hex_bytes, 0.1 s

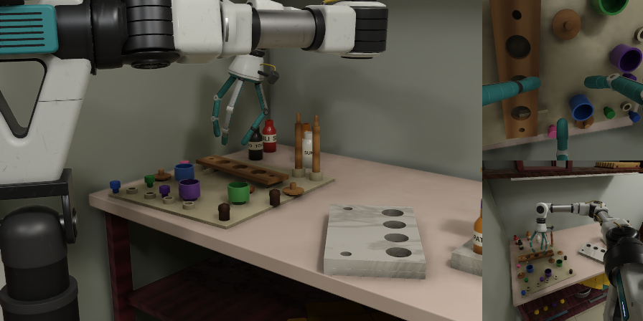R -38 344 1493, -28 96 -2, -92 -28 -27, 63, tips 0 -38 200, 33 19 200, -33 19 200. Base. Camera 467, -1 26 97, 100 3 0

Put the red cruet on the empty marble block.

75B7DF7EE85D8327AFA41800800800800800800800800800800800800
